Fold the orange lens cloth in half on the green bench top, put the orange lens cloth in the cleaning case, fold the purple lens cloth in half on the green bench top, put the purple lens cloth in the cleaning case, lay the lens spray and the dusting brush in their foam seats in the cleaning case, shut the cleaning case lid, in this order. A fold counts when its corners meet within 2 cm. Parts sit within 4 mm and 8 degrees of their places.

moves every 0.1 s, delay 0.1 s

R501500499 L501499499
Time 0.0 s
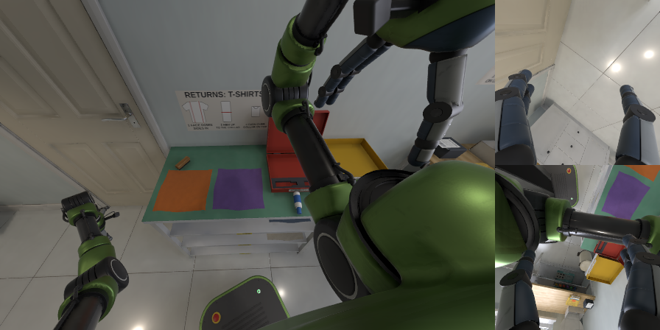C549 R541534299500600500458500591126t500425646i512574647m488574647e525553355 L330699332466588534534545418126t500575645i512426647m488426647e402637264

R501497499 L501497499
R501492499e499494500 L501491499e499491501
R501483499e499486500 L500483499e499482501
R501474498e499477500 L500474499e499474502
R501467498e499470499 L500466499e499471501
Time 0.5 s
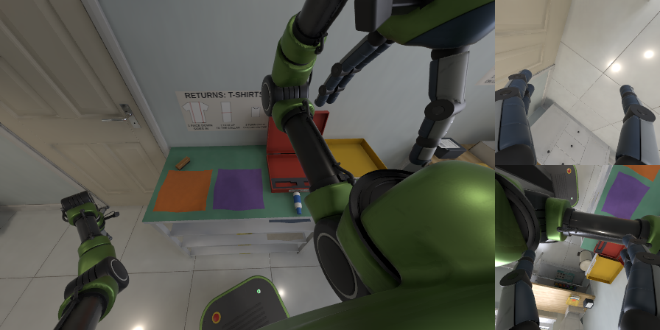C549 R541533299500600500458500591126t500425646i512574647m488574647e525552355 L330698332466588534534545418126t500575645i512426647m488426647e402637263

R501467498e499470499 L501466499e499471501
R501470499e499472500 L501468499e499471501
R501473499e499475500 L501472499e499471502
R501472499e499475500 L501472500e499471502
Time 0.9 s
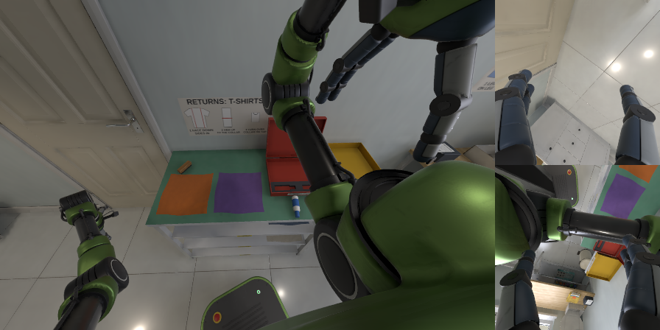C549 R541532298500600500458500591126t500425646i512574647m488574647e525551355 L330697332466588534534545418126t500575645i512426647m488426647e402637264

R501473499e499476500 L501473500e499471502
R501473499e498475500 L501472499e499471502
R501473499e498475500 L500471499e499470501
R501475499e498477501 L500474499e499470501
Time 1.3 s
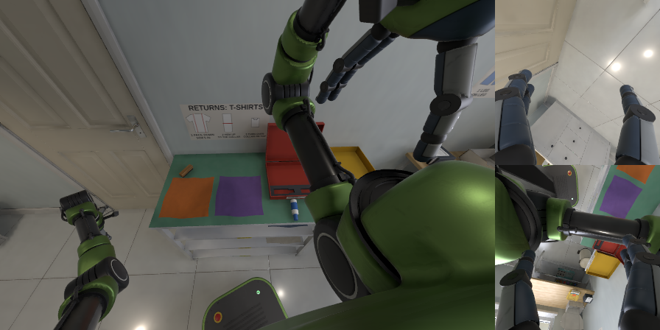C549 R541532298500600500458500591126t500425646i512574647m488574647e525551355 L330697332466588534534545418126t500575645i512426647m488426647e402637263

R501481499e498483501 L500480499e498472502
hold
L501495499
hold
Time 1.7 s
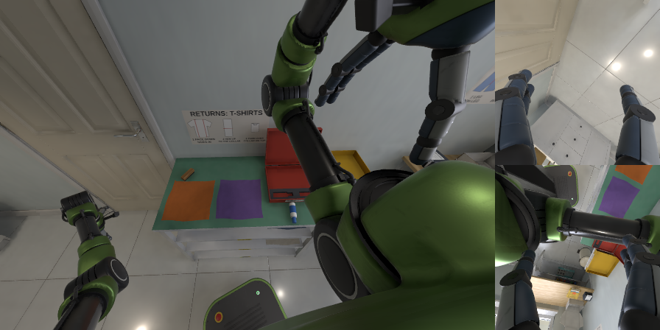C549 R541534299500600500458500591126t500425646i512574647m488574647e525553355 L330698332466588534534545418126t500575645i512426647m488426647e402637264

hold
hold
R501499498
Rt500502500i500498500m500498500 Lt500497500i500503500m500503500
R498505499493499500500t500511500i500489500m500489500 L508496504502507500500t500489500i500511500m500511500
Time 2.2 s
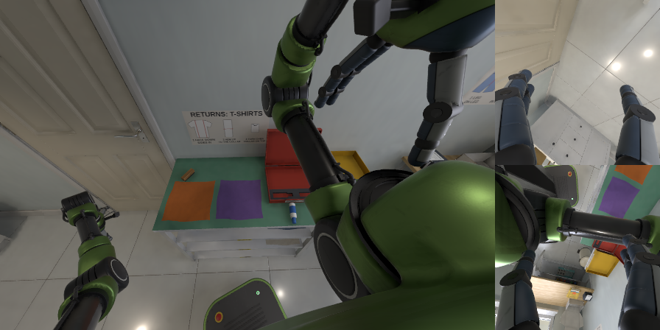C549 R541534298500600500458500591126t500425646i512574647m488574647e525553355 L330699332466588534534545418126t500575645i512426647m488426647e402637263

R494513500483498500500t500512500i500488500m500488500 L518493509504516501500t500488500i500512500m500512500
R487524501468497500500t500511499i500489499m500489499 L535487515506530502500t500489500i500511500m500511500
R482532502455497500500t500510499i500490499m500490499 L550481518508542504500t500489500i500511500m500511500
R478535501446498501500t500511500i500489500m500489500 L562476515507551505500t500489500i500511500m500511500
